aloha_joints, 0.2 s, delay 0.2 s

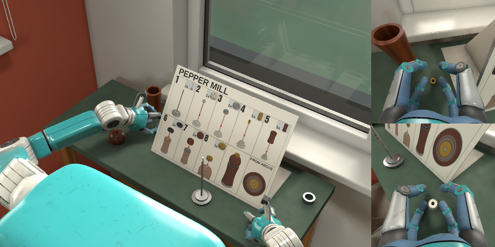R joints 26 49 -46 123 -147 45 -22, 448 -123 26, 57 59 -57, 22 -78 -58, 39, tips 0 -26 123, 27 0 123, 0 26 123, -26 0 124. L joints 29 52 -26 96 -138 44 -25, 616 346 57, 80 -21 -56, 20 -79 58, 34, tips 0 24 123, 24 0 123, 0 -24 123, -24 0 123. Torso joints 438. Camera -353 -406 1121, 63 41 -66, 54 -84 0
[0.503, 0.914, -0.453, 1.671, -2.413, 0.760, -0.433, 0.27, 0.000, 0.024, 0.123, 0.024, 0.000, 0.123, 0.000, -0.024, 0.123, -0.024, 0.000, 0.123, 0.460, 0.854, -0.795, 2.146, -2.565, 0.784, -0.381, 0.31, 0.000, -0.026, 0.123, 0.027, 0.000, 0.123, 0.000, 0.026, 0.123, -0.026, 0.000, 0.124, 0.438]

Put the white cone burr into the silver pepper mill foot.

[0.503, 0.914, -0.453, 1.671, -2.414, 0.760, -0.433, 0.27, 0.000, 0.024, 0.123, 0.023, 0.000, 0.123, 0.000, -0.023, 0.123, -0.023, 0.000, 0.123, 0.458, 0.856, -0.794, 2.150, -2.565, 0.784, -0.380, 0.26, 0.000, -0.022, 0.123, 0.023, 0.000, 0.123, 0.000, 0.023, 0.123, -0.021, 0.000, 0.123, 0.438]
